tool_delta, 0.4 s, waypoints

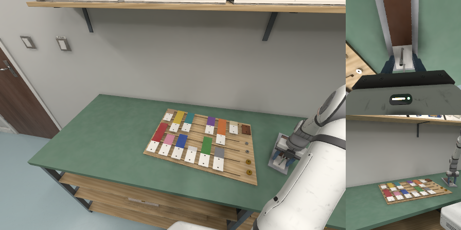R 551 669 427, 0 100 0, 77 1 -64, 49. Base. Camera 698, 0 65 76, 100 0 0

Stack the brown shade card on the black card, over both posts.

R500500500500500500513
